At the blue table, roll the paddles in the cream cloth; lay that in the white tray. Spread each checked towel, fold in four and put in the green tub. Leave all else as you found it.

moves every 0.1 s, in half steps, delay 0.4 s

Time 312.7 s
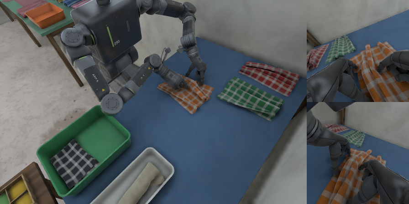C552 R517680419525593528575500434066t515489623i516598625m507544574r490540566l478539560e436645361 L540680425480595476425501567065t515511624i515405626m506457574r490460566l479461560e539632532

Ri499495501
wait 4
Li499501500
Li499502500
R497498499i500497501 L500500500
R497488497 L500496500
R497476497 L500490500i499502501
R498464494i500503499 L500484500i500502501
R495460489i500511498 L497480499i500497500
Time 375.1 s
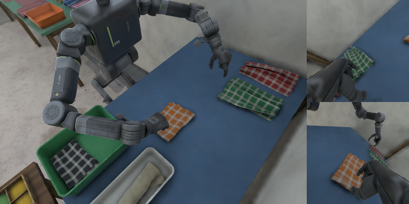C552 R486671343512598513565482574020t515522624i515572625m507543575r490540566l478539560e394626339 L567658416499600500438500578047t515496624i515410625m506456574r490460566l478461560e548625513

R500518500e504500498
R500510500i500501500e503502501
R499506503
R499500503
hold
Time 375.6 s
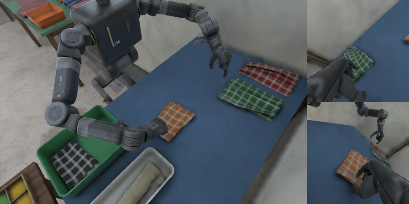C552 R486678342512598513565482574018t515524624i515570625m507543574r490540566l478539559e395627340 L567658416499600500438500578047t515496624i515410625m506456574r490460566l478461560e548625513

Rt500500501
L498498501
Rt500504500i500496500
Rt500505500
Rt500505500i500496500
Rt500504500i500496500
Rt500505500i500496500
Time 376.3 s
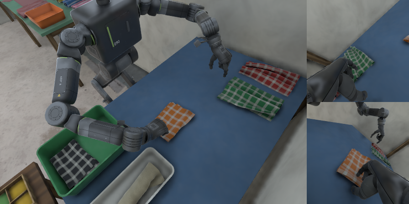C552 R486678342512598513565483574017t515524625i515569625m507543574r490540566l478539560e395628340 L567658416499600500438500578047t515496624i515410625m506456574r490460566l478461560e548625513

Ri500495500
Rt500504500i500495500
Rt500504500i500495500
Rt500505500i501495500
Rt500505500i501495500
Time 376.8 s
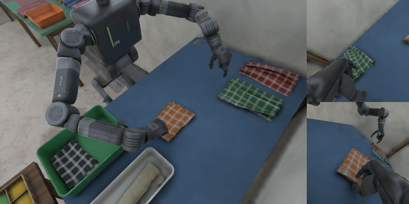C552 R486679342512598513565483574006t515531624i515563625m507543574r490540566l478539560e395628340 L567658416499600500438500578047t515496624i515410625m506456574r490460566l478461560e548625513

Rt500505500i501495500
Rt500505500i501494500
Rt500506500i501493499
Rt500508499i501491498
Rt500508499
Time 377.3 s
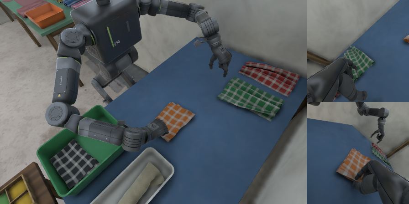C552 R486679342512598513565482574000t515537625i516557626m507543574r490540566l478539560e395628340 L567658416499600500438500578047t515496624i515410625m506456574r490460566l478461560e548625513

Rt501507498i501492498
Rt502512496i502488496m500500497r500500497l501500498
hold
Rt501512496m500500497r500500497l501500497
Rm500500497r500500497
Rm500500497r500500497l500500498
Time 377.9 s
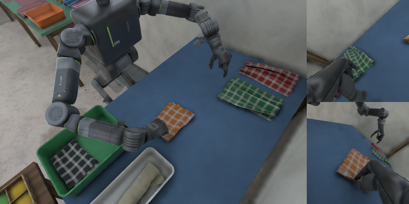C552 R486679342512598513565482574000t514539626i516555626m507543574r490540566l479539560e395628340 L567658416499600500438500578047t515496624i515410625m506456574r490460566l478461560e548625513

Rm500500497r500500497l500500498
Rm500500497r500500497l500500498
Rm500500497r500501498l500501498
Rm500501498r500501498
Rm500501498l500501499
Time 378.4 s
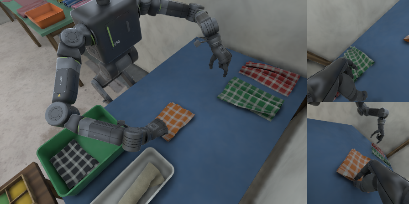C552 R486678342512598513565482574000t515539626i517555627m507543568r490540561l479539555e395628340 L567658416499600500438500578047t515496624i515410625m506456574r490460566l478461560e548625513

Rr500501499l500501499
hold
Rr499501499
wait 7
R499494503
R502488504498500501500
R503478507497500503500
R506470508495500504500
R506460510495500504500
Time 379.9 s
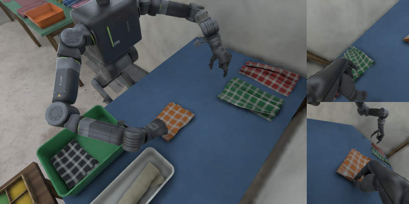C552 R486678342512598513565482574000t515539626i517555626m507544564r490542557l478541552e395628340 L567658416499600500438500578047t515496624i515410625m506456574r490460566l478461560e548625513

R506454510495500504500
R506452510495500504500
R506450508495500504500
R505446507495500504500
R504438505495500504500
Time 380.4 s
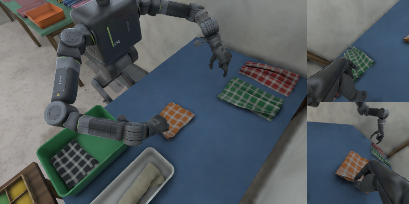C552 R487671344509599510566487574000t515539625i517554626m507544564r490542557l478541552e396625339 L567658416499600500438500578047t515496624i515410625m506456574r490460566l478461560e548625513

R503428503495500504500e511466489
R505418502495500504500e512460488
R505410502495500504500
R505408502495500504500
R505408502495500504500
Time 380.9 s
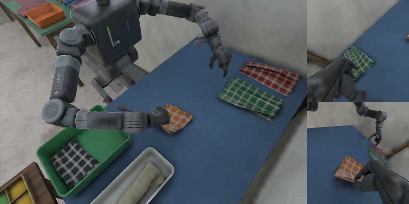C552 R489658345505600506566492575000t515539625i517554626m507544564r490542557l478541552e398619337 L567658416499600500438500578047t515496624i515410625m506456574r490460566l478461560e548625513

R504414500495500504500
R504420500
R504432500497500503500
R503448501
R501466502
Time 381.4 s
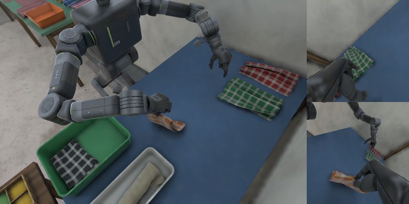C552 R490637345501600502566498575000t515539625i517554626m507544564r490542557l478541552e403609335 L567658416499600500438500578047t515496624i515410625m506456574r490460566l478461560e548625513

R498482501
hold
hold
hold
hold
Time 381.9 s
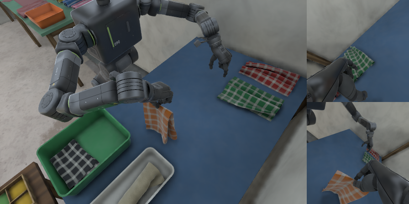C552 R491625345500600501566500575000t515539625i517554626m507544564r490542557l478541552e406605335 L567658416499600500438500578047t515496624i515410625m506456574r490460566l478461560e548625513

hold
hold
hold
hold
hold
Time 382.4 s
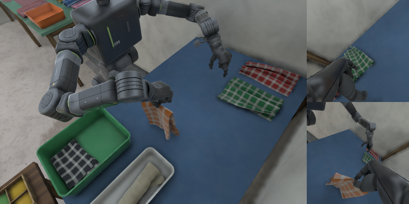C552 R491625345500600501566500575000t515539625i517554626m507544564r490542557l478541552e406605335 L567658416499600500438500578047t515496624i515410625m506456574r490460566l478461560e548625513

hold
hold
hold
hold
hold
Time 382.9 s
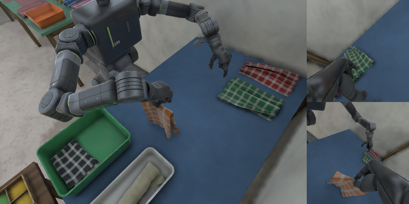C552 R491625345500600501566500575000t515539625i517554626m507544564r490542557l478541552e406605335 L567658416499600500438500578047t515496624i515410625m506456574r490460566l478461560e548625513

hold
hold
hold
hold
hold
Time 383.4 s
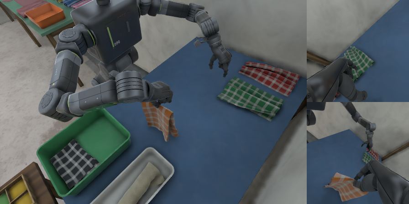C552 R491625345500600501566500575000t515539625i517554626m507544564r490542557l478541552e406605335 L567658416499600500438500578047t515496624i515410625m506456574r490460566l478461560e548625513

hold
hold
hold
hold
hold
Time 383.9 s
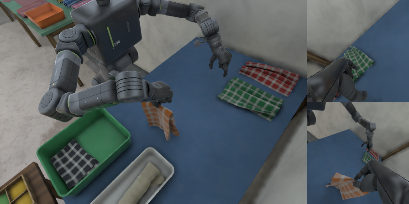C552 R491625345500600501566500575000t515539625i517554626m507544564r490542557l478541552e406605335 L567658416499600500438500578047t515496624i515410625m506456574r490460566l478461560e548625513

hold
hold
hold
hold
hold
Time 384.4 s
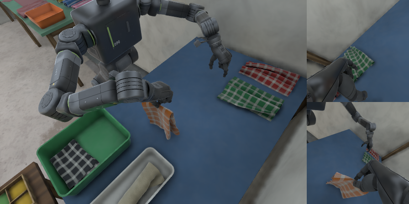C552 R491625345500600501566500575000t515539625i517554626m507544564r490542557l478541552e406605335 L567658416499600500438500578047t515496624i515410625m506456574r490460566l478461560e548625513

hold
hold
hold
hold
hold
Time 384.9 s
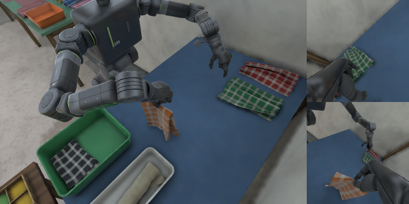C552 R491625345500600501566500575000t515539625i517554626m507544564r490542557l478541552e406605335 L567658416499600500438500578047t515496624i515410625m506456574r490460566l478461560e548625513

hold
hold
hold
hold
hold
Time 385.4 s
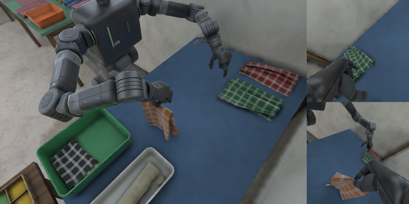C552 R491625345500600501566500575000t515539625i517554626m507544564r490542557l478541552e406605335 L567658416499600500438500578047t515496624i515410625m506456574r490460566l478461560e548625513

hold
hold
R497494497498504501500
R494492492498508501500
R491486484499514498500e481488497
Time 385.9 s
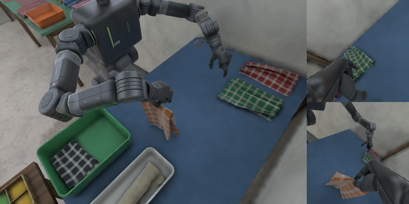C552 R491625345500600501566500575000t515539625i517554626m507544564r490542557l478541552e406605335 L567658416499600500438500578047t515496624i515410625m506456574r490460566l478461560e548625513

R488482477499520498500
R483478470500528500500
R482476466500532500500
R478476462500536500500
R477476460500538500500
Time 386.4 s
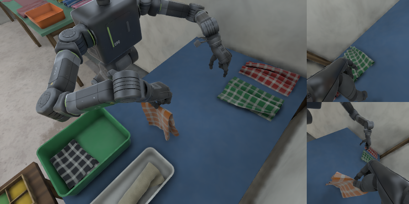C552 R489624342500600500572500569000t515539625i517554626m507544564r490542557l478541552e403603334 L567658416499600500438500578047t515496624i515410625m506456574r490460566l478461560e548625513

R475478461500540500500
R476480462500538500500
R474484463498538501500
R475488467500536500500
R475492471500532500500
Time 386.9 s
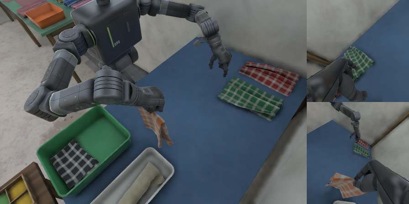C552 R485618332500600500590500544000t515539625i517554626m507544564r490542557l478541552e395600334 L567658416499600500438500578047t515496624i515410625m506456574r490460566l478461560e548625513

R477496475500530500500
R475498476497530499500
R475498476498530501500
R473498477500532500500
R474498478500532500500e470492506
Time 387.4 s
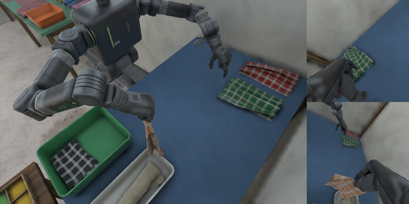C552 R479616324500600501599500517000t514539625i517554626m507544564r490542557l478541552e387599335 L567658416499600500438500578047t515496624i515410625m506456574r490460566l478461560e548625513

R474498478500530500500e468490507
R473498477500530500500
R474498478500530500500
R474498478498530501500
R475498482498530501500
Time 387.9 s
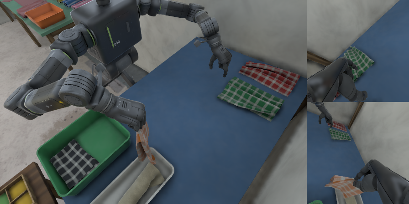C552 R472616318500600500600500490000t514539625i517554626m507544564r490542557l478541552e379598336 L567658416500600500438500578047t515496624i515410625m506456574r490460566l478461560e548625513

R474498485500530500500
R474498485500530500500
R475500487500528500500
R474502489500528500500
R469506493500530500500
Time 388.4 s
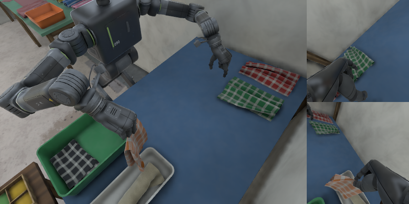C552 R466617313500600500594500465000t514539625i517554626m507544564r490542557l478541552e373597338 L567658416499600500438500578047t515496624i515410625m506456574r490460566l478461560e548625513

R463510500498530501500
R459514506498530501500
R457516511500524500500
R459516515500520500500
R459514521500512500500
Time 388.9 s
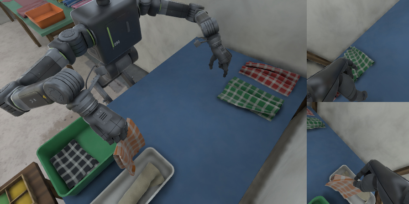C552 R459618310500600500582500443000t514539625i517554626m507544564r490542557l478541552e367597340 L567658416499600500438500578047t515496624i515410625m506456574r490460566l478461560e548625513

R458516528500508500500
R455516534500504500500
R454518536500504500500
R453520539
R455524538
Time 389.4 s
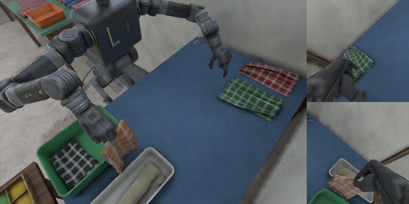C552 R449623314500600500573500432000t514539625i517554626m507544564r490542557l478541552e357596345 L567658416499600500438500578047t515496624i515410625m506456574r490460566l478461560e548625513

R458528535503500501500
R463532531503500503500
R468538526504500505500
R469542526505500507500
R469546526508500508500
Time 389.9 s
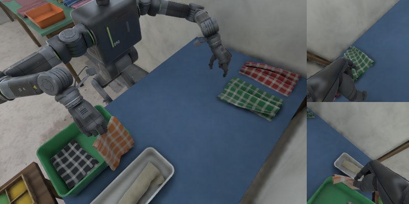C552 R438629323500600500572500430000t514539625i517554626m507544564r490542557l478541552e344594354 L567658416500600500438500578047t515496624i515410625m506456574r490460566l478461560e548625513

R469548526508500508500
R469550526508500508500
R471548525508500508500
R469550526508500508500e485500517
R469552526508500508500e485498517
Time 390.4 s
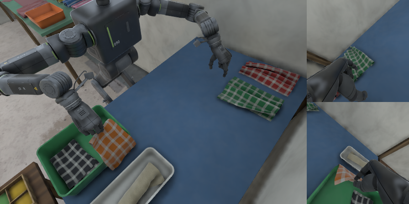C552 R430639329495600505571507430000t514539625i517554626m507544564r490542557l478541552e338591361 L567658416500600500438500578047t515496624i515410625m506456574r490460566l478461560e548625513

R469552526507500506500
R468556526508500508500
R469554526508500508500
R469554526506500508500
R468552526504500505500
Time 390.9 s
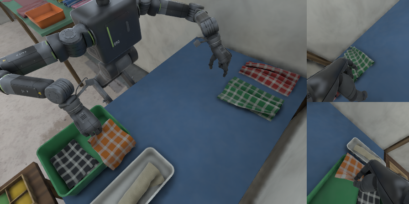C552 R423652335489599511571516431000t514539625i517554626m507544564r490542557l478541552e334590365 L567658416500600500438500578047t515496624i515410625m506456574r490460566l478461560e548625513

R465546530503500503500
R460544534
R455542538
R452540541e477486538
R451534540e479486539
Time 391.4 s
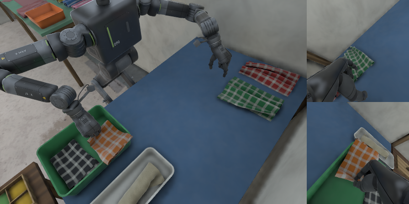C552 R414665342484598516570522432000t514539625i517554626m507544564r490542557l478541552e332587368 L567658416500600500438500578047t515496624i515410625m506456574r490460566l478461560e548625513

R460528534
R471520525
R486510514
hold
hold
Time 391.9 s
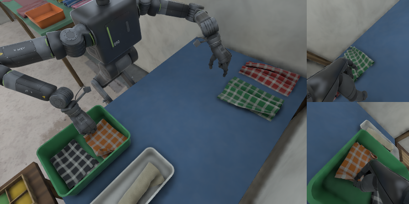C552 R403675351484597516570523432000t514539625i517554626m507544564r490542557l478541552e328583376 L567658417500600500438500578047t515496624i515410625m506456574r490460566l478461560e548625513

hold
hold
hold
R501500497
R503500497
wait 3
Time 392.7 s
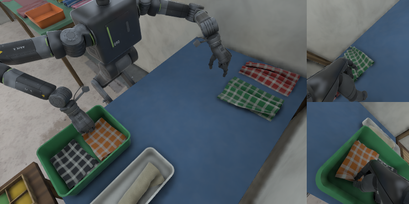C552 R401676353484597516570523432000t514539625i517554626m507544564r490542557l478541552e327582378 L567658417500600500438500578047t515496624i515410625m506456574r490460566l478461560e548625513

Rt502509497i501491497m500500501r500500501
Rt501500498i499500499m500499504r501499502l500500502
Rt501489499i498512500m500500506r500499506l501498505
Rt501486500i498516500m500500506r500499505l501497505
Rt501487500i499514499m500500505l501499505
Rt500494500i500506499r500500502l500500502
Rm499500502r500500502l500500502
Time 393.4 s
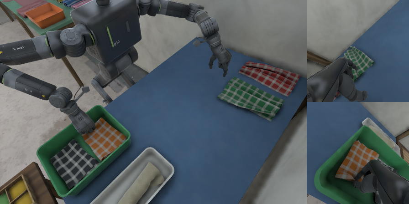C552 R402676352484597516570523432000t515536624i516556626m507544568r490541560l478541555e327582377 L567658417500600500438500578047t515496624i515410625m506456574r490460566l478461560e548625513

Rr500500502l500500501
R502498499m500500501r500500502
R504498498
R506496498
R506496498
R504494498
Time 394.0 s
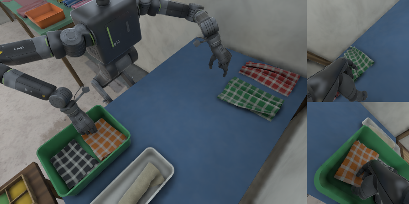C552 R402676352484597516570523432017t515524625i515569625m506544574r490540566l478539560e327582377 L567658417500600500438500578047t515496624i515410625m506456574r490460566l478461560e548625513

R504494498
R504490498
R505488496
R507482495
R510472494
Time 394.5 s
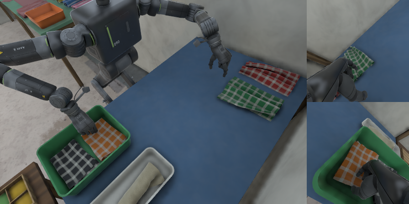C552 R402676352484597516570523432017t515524625i515569625m506544574r490540566l478539560e328582377 L567658416500600500438500578047t515496624i515410625m506456574r490460566l478461560e548625513

R512460493
R513452490
R513454490
R512462493
R509474496
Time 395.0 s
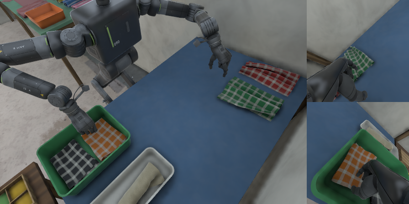C552 R404670350484597516570523432017t515524625i515569625m506544574r490540566l478539560e328581378 L567658416500600500438500578047t515496624i515410625m506456574r490460566l478461560e548625513

hold
hold
hold
R509490496497500499500t500497500i500503500 L505500496t500502500i500498500
R520478492497498497500t500491500i500509500 L510500492500498500500t500508500i500492500
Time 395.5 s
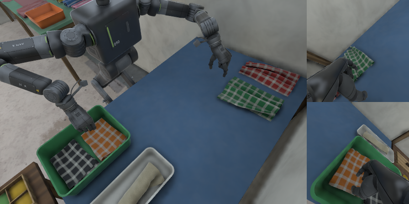C552 R406663349484597516570523432017t515524625i515569625m506544574r490540566l478539560e327580379 L567658417500600500438500578047t515496624i515410625m506456574r490460566l478461560e548625513

R537460485496496495500t500486500i500513500e505518485 L515502485500496500500t500512500i500487499
R548450480495496493500t500484500i499516500 L521502478500494500500t500512500i500489499
R560442477492496492500t500483500i500517500 L525504472500492500500
R566444477492494492500t500483500i500517500 L528502469500492500500
R570454480492494492500t500484499i500512500 L529504471499492498500
R567468485492496492500i500508499 L528502473499492498500
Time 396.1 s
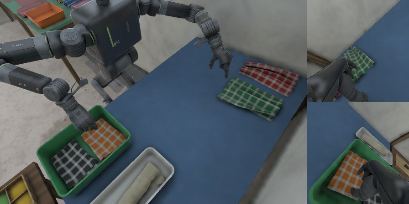C552 R411658347486598514571520433034t515513625i515581625m506544574r490540566l478539560e328583376 L568658415500600500436500577063t515506624i515399625m506456574r490460566l478461560e548626510

R565482495494500492500 L524504475500494500500e502496469
R564494502497500493500 L524502475500494500500e502494469
R569500510498500490500 L524502475500494500500
R574506517500500489500 L524504475500494500500
R577506524502500488500 L525504477500494500500
